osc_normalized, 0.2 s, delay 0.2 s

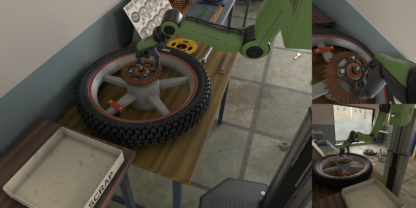R 519 -267 177, -2 -10 -100, 98 -20 0, 33, tips 16 12 124, 15 77 125, 6 43 74, -10 40 66. Base. Camera 272 550 777, 19 -69 -70, -97 -22 -6

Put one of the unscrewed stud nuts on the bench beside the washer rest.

[0.050, -0.059, 0.004, -0.031, 0.007, 0.001, 0.34, 0.000, 0.000, 0.000, 0.000, 0.000, 0.000, 0.000, 0.000, 0.000, 0.000, 0.000, 0.000, 0.000, 0.000, 0.000]
